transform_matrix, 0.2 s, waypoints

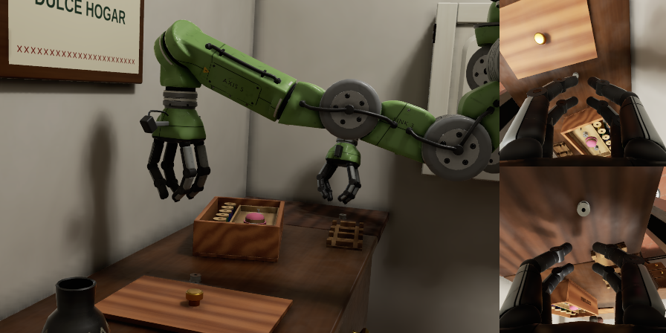R 456 -396 72, 8 31 -95, -97 25 0, 30, tips 19 -23 147, 18 23 147, -18 23 146, -18 -23 147. L 639 246 169, 0 0 -100, 96 -29 0, 13, tips 18 14 146, 18 -15 146, -18 -15 146, -18 14 147. Base. Camera 213 1164 359, 30 -94 -14, -95 -31 5
right matrix: -0.238 -0.968 0.084 0.456 -0.916 0.252 0.311 -0.396 -0.322 -0.003 -0.947 0.072; gripper: 0.030; thumb: 0.019 -0.023 0.147; index: 0.018 0.023 0.147; middle: -0.018 0.023 0.146; ring: -0.018 -0.023 0.147
left matrix: 0.294 0.956 0.001 0.639 0.956 -0.294 -0.003 0.246 -0.003 0.001 -1.000 0.169; gripper: 0.013; thumb: 0.018 0.014 0.146; index: 0.018 -0.015 0.146; middle: -0.018 -0.015 0.146; ring: -0.018 0.014 0.147
base: 0.000 0.000 0.000

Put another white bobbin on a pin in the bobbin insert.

right matrix: -0.276 -0.956 0.103 0.447 -0.898 0.295 0.327 -0.427 -0.343 -0.002 -0.939 0.062; gripper: 0.029; middle: -0.018 0.023 0.147
left matrix: 0.294 0.956 0.000 0.639 0.956 -0.294 -0.003 0.245 -0.003 0.001 -1.000 0.169; gripper: 0.012
